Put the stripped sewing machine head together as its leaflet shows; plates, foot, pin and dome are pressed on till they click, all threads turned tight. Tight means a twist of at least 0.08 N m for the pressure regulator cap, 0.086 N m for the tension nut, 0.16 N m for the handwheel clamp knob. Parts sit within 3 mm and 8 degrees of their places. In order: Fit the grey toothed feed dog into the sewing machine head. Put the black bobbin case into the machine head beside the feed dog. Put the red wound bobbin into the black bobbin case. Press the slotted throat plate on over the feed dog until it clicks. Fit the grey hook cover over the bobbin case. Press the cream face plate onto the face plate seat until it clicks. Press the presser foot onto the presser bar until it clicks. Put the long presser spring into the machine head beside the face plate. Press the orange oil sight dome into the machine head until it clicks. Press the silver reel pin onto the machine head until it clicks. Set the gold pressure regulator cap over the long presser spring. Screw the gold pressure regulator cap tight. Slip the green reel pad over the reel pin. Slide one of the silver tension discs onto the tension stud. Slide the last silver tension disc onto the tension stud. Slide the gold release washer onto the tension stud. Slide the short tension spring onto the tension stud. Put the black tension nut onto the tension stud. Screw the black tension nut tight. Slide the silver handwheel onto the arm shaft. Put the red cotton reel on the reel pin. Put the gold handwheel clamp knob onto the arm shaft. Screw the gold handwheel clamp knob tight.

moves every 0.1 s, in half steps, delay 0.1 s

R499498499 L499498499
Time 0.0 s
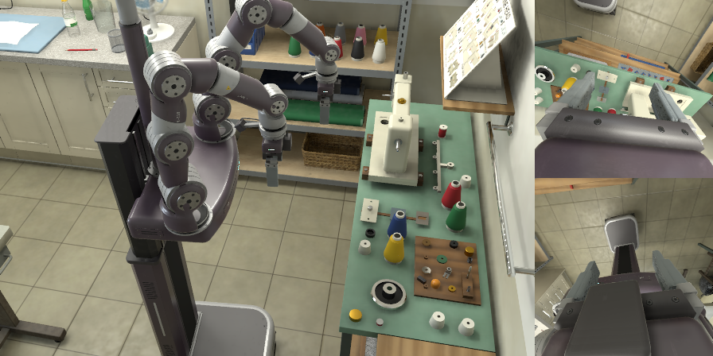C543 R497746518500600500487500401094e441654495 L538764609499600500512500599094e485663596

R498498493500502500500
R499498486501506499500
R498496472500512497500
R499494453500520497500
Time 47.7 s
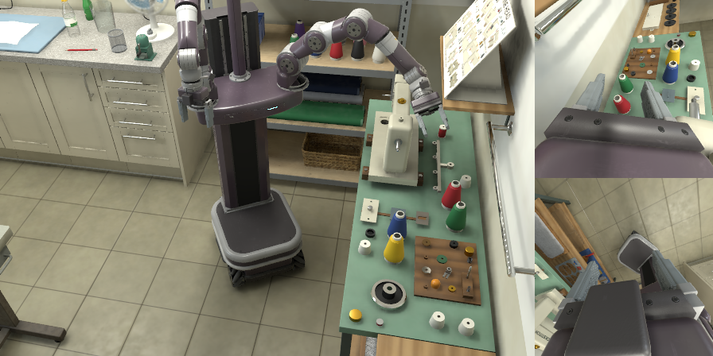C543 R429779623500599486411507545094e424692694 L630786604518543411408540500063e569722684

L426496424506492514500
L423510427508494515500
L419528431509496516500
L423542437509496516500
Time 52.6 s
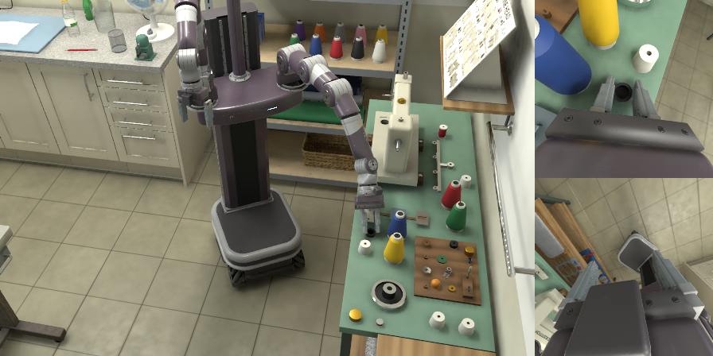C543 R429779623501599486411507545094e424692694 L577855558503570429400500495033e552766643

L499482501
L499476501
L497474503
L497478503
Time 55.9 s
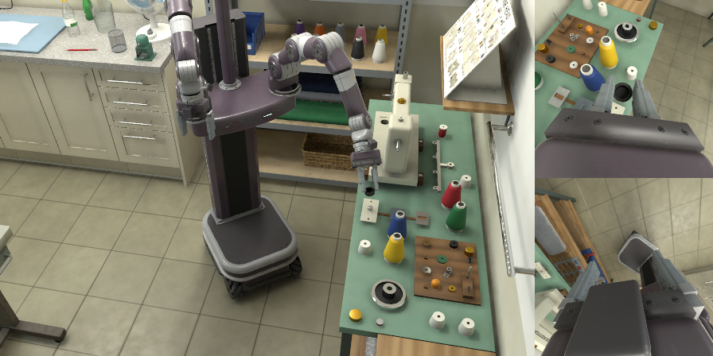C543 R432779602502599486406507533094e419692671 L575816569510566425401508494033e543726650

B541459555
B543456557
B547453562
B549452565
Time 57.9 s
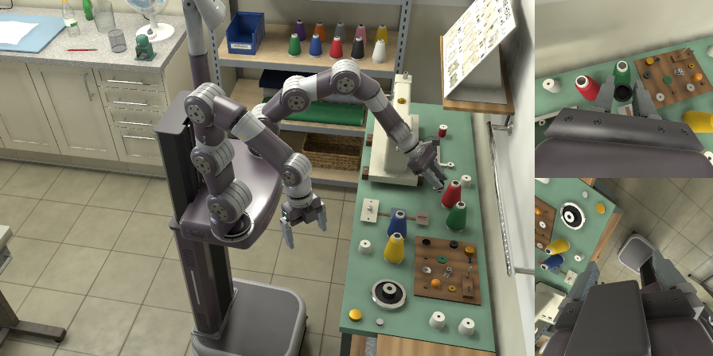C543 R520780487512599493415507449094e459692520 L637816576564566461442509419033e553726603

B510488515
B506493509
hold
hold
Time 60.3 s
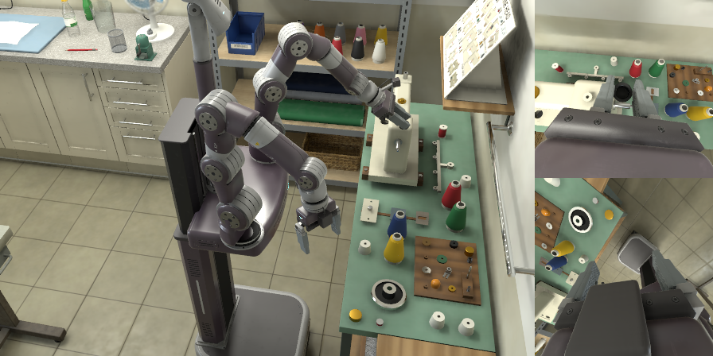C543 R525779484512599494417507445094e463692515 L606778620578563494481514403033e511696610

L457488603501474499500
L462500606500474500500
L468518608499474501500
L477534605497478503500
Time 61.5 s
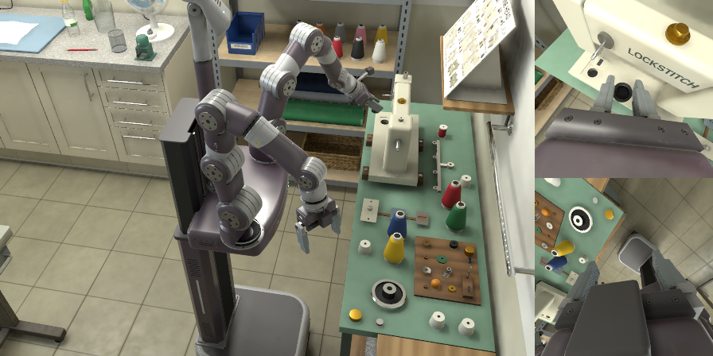C543 R526779484513599494417507445094e463692515 L596807677571569516518504402033e524710636

L509582572497488500500
L507582568497490500500
L506572559497490500500
L506562551500490500500
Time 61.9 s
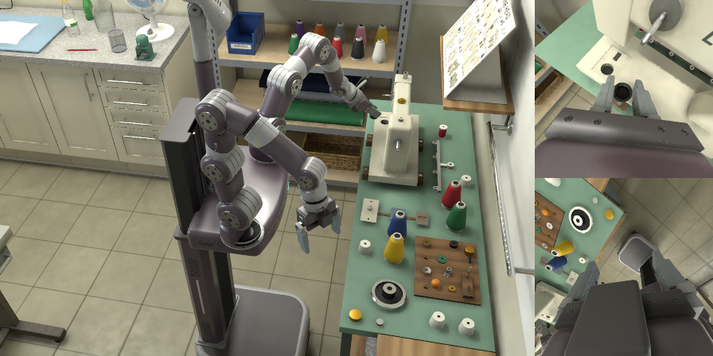C543 R526779484513599494417507445094e463692515 L598825692569570518525501403033e531725650

L504548541500492500500
L503534530500494500500
L503522518
L499512510
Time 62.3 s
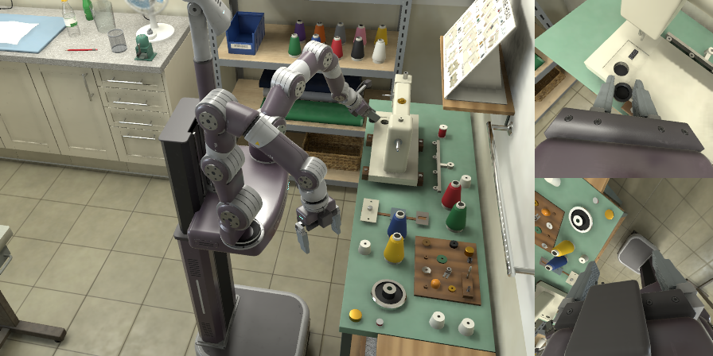C543 R526779484513599494417507445094e463692515 L600836700568570521530500404033e534737657

L499504504
hold
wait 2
L499498499
L504500501
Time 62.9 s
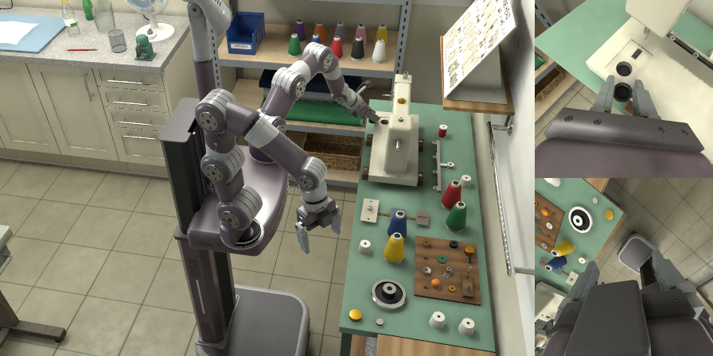C543 R526779484512599494417507445094e463692515 L600836701568570522530501405033e535738657

L514500505500498500500
L532502509
L549508514
L552508517499500499500
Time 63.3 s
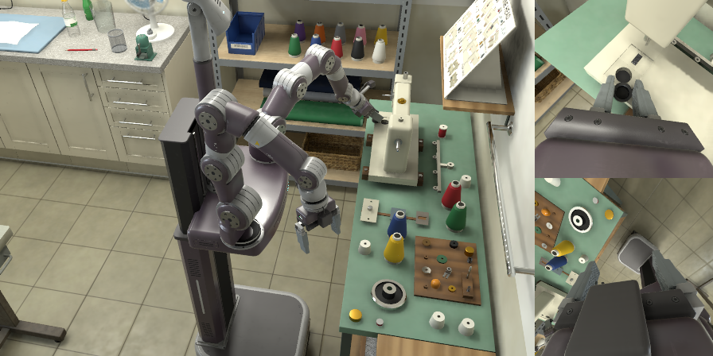C543 R525779484513599494417507445094e463692515 L607838703568570522530500405033e538743658

L542506513
L527504508
L513504503
L503502500
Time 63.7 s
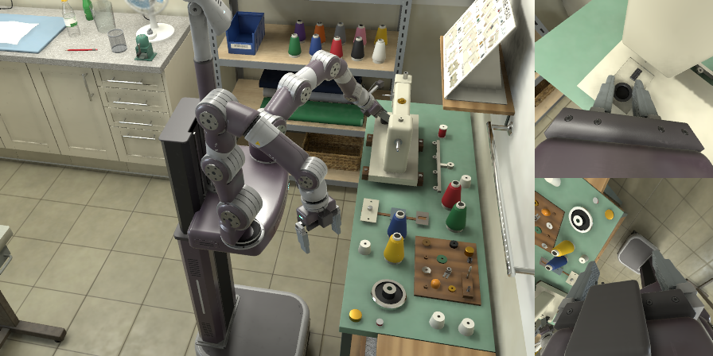C543 R526779484512599494417507445094e463692515 L613840705568570521530500405033e541747658

L500500500
hold
hold
hold
hold
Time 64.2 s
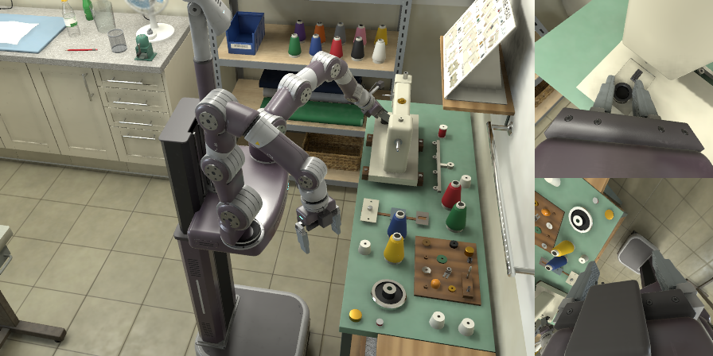C543 R526779484512599494417507445094e463692515 L614840706568570521530500405033e542748659

hold
L498496496
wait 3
L499500499
L499504499
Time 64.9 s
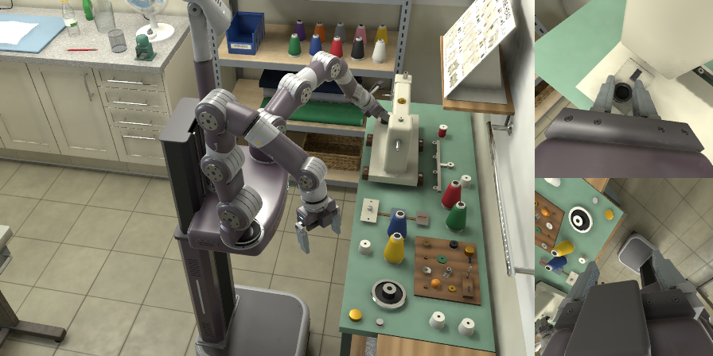C543 R526779484512599494417507445094e463692515 L614840705568570521530500405033e542748659

L499506499
L499504499
hold
hold
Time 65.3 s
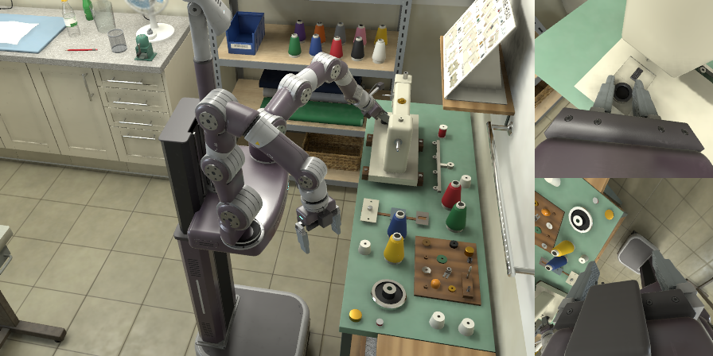C543 R526779484512599494417507445094e463692515 L614842705568570521530500405033e542749659

hold
L499500499
L499504499
L497506497
L499504499
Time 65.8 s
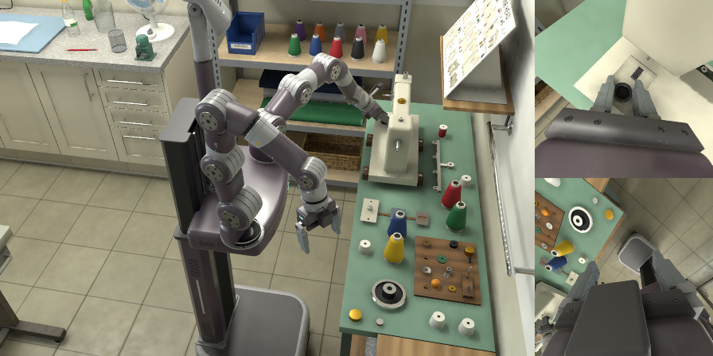C543 R526779484512599494417507445094e463692515 L613843705568570521530500405033e542750659

hold
hold
L497498497500500500510
L497498497500500500507
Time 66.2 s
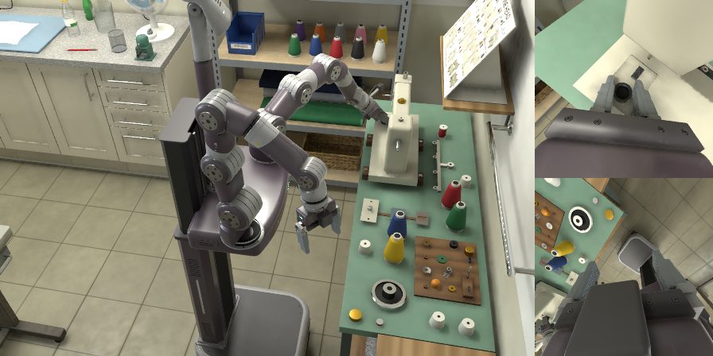C543 R526779484512599494417507445094e463692515 L614843705568570522530500405035e542751659

L496496499
L494488498
L486478495500500500503
L465476488
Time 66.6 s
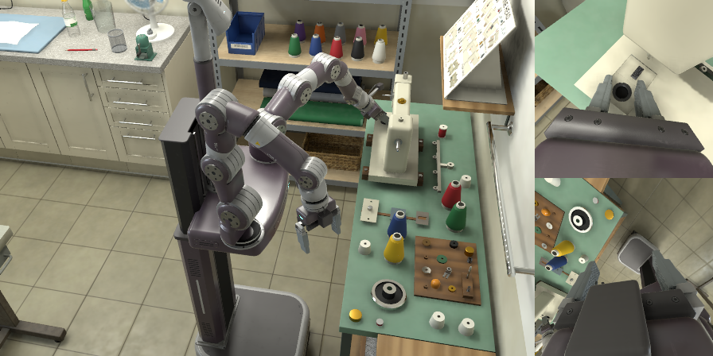C543 R526779484512599494417507445094e463692515 L613842705568570522530500405040e542749659

L446478482
Re499500501 L446482482e479460500
L456488483
L470494489
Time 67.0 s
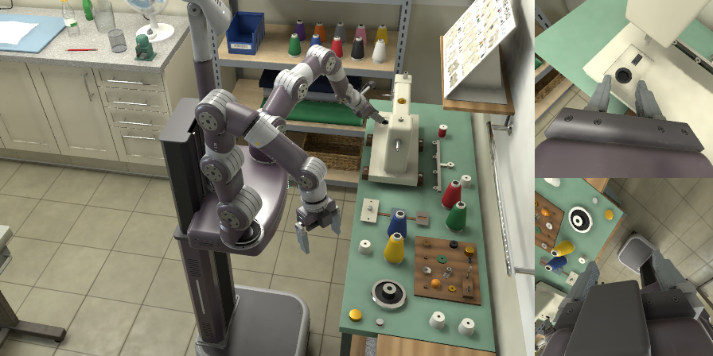C543 R525779484512599494417507445094e463692515 L603838702568570522531500405043e537741658

L481496494
L491496495
hold
hold
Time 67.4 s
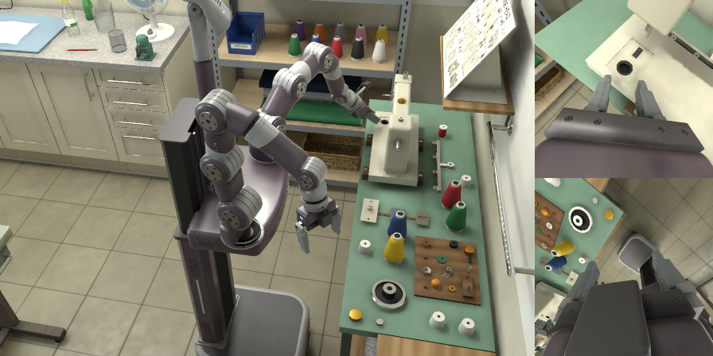C543 R526779484512599494417507445094e463692515 L600837701568570521530499405043e535739658

hold
L496496486500502500500
L494494468500506503503
L489490443499514504500
L484488416496520504500
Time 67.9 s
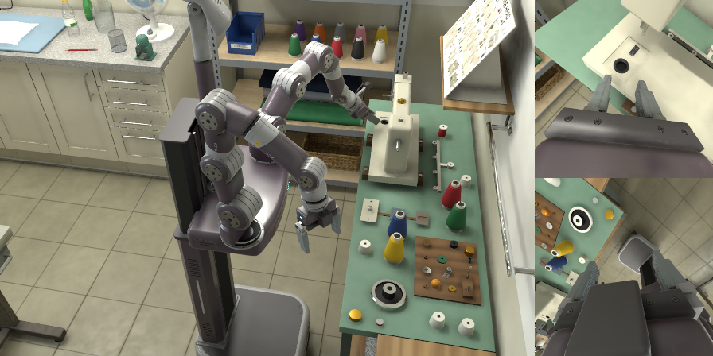C543 R526779484512599494417507445094e463692515 L599837698568571520529500404046e535737657

L481486401495522506500
L479486391495526509500
L478484387495528509500
L476486388495526506500
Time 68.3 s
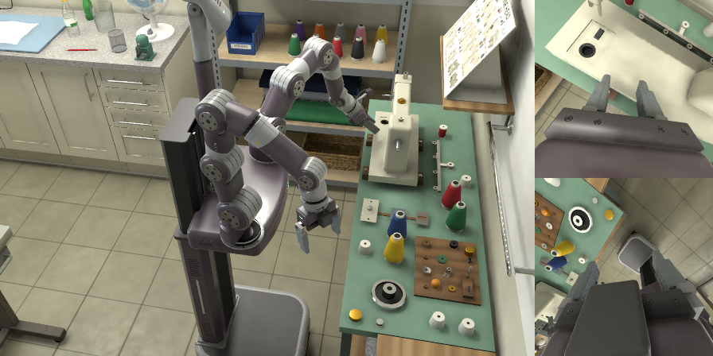C543 R526779484512599493417507445094e463692515 L595834675566575505510498401046e534727648

L476486388495526506500
L476486385495528506500
L478486387496528507500
L476486385496528507500
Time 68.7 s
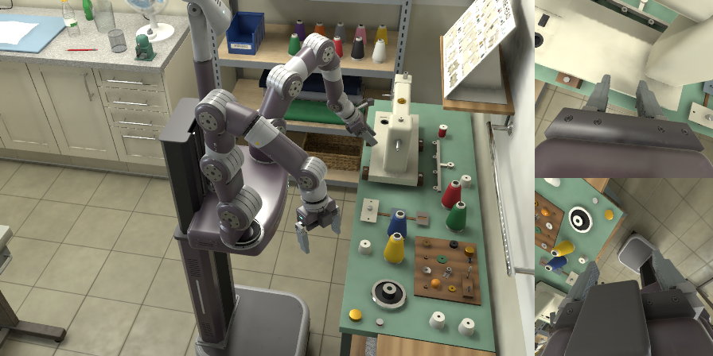C543 R526779484512599493417507445094e463692515 L590831651562578491491495400046e534720639

L476488385495528506500
L479488388495526506503
L481488389495526506500
Re500502500 L480488386495528503500e511482454
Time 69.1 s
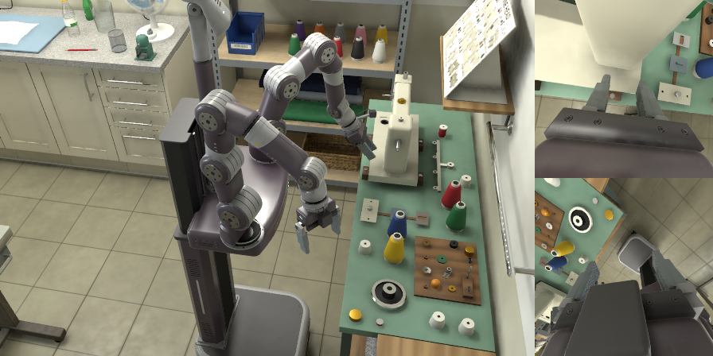C543 R526779484512599493417507445094e462692515 L586828627555580478473492404049e534715628

L482490385495528503500
L482492388496528504500
L485490388496528504500
L486492386495528503500
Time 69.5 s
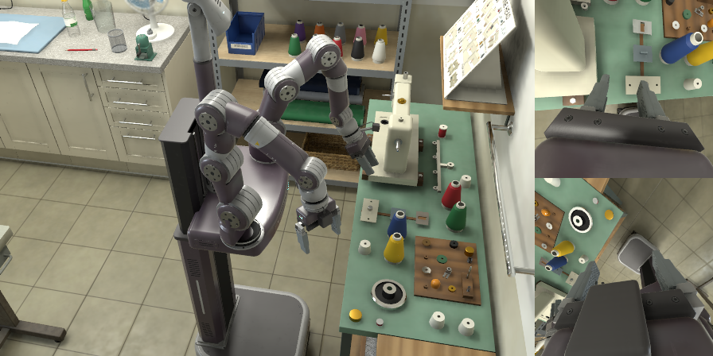C543 R526779484512599493417507445094e462692515 L582826603547581465454489412049e536712616

L488494387494528500500
L486496389496528502500
L488496387496528502500
L486498389494526500503
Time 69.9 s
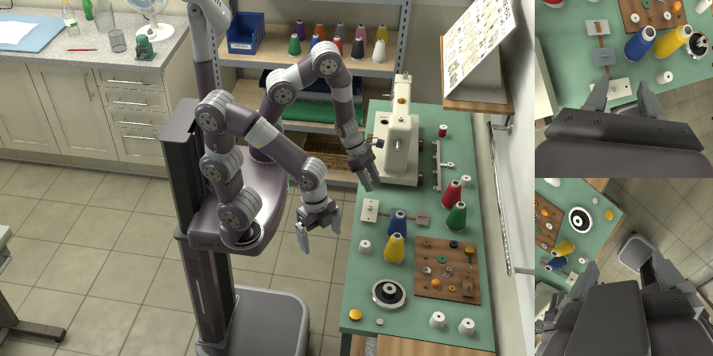C543 R526779484512599494417507445094e462692515 L580825578538581455438486423049e537712603

L486500389496526499500
L488500387496526499500
L489502389496526499500
L488504390494526498500
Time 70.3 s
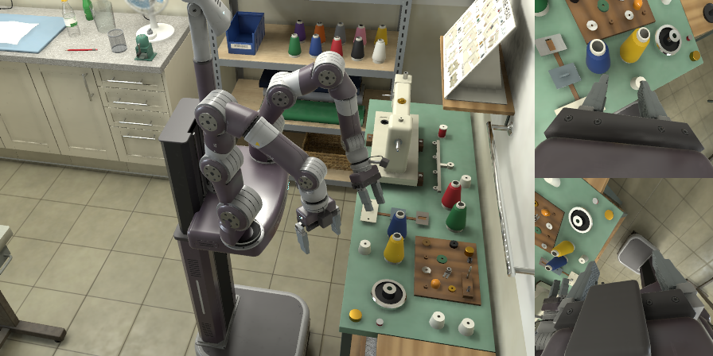C543 R526779484512599494417507445094e462692515 L578826557530580448426485435052e538714593

L489506389496526496500
L489508392496524496500
L489512392496524496500
L491514393494524495500
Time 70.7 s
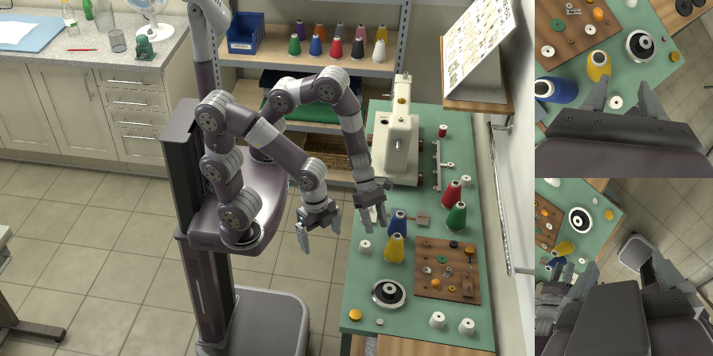C543 R526779484512599494417507445094e462692515 L575828533521578441415485450052e539718580

L492518391495524493500
L491522396495524493500
L491524396494524492500
L492526394492522491500
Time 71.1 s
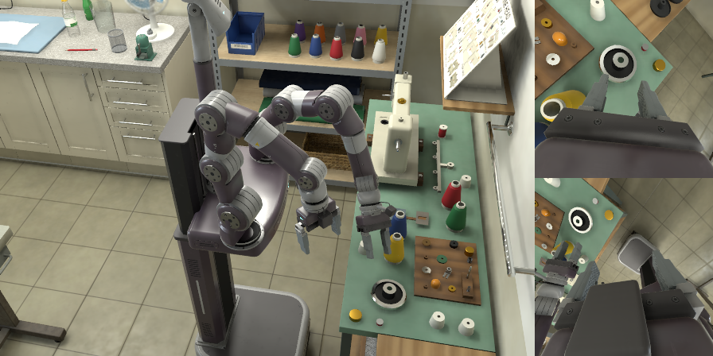C543 R526779484512599494417507445094e462692515 L574833507512576436406489469052e540729563

L491528396494522489500
L491530399494522489500
L491530404494520489500
L492528415492518491500
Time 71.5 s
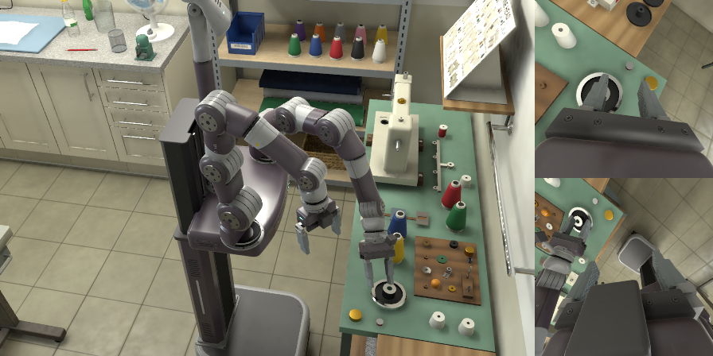C543 R526779484513599494417507445094e462692515 L572839488507573432402494483052e540739554

L493520435494512492500
L495512458495508493500
L494508473497506495500
L498504485
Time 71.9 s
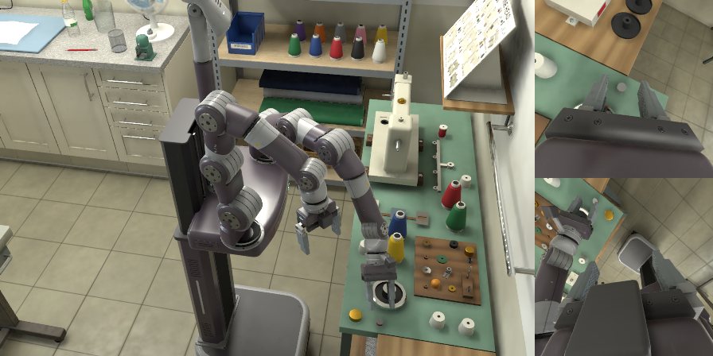C543 R526780484512599494417507445094e462692515 L571845473504571429400499494052e539749547

hold
hold
hold
L499498501
L499498501499500499494
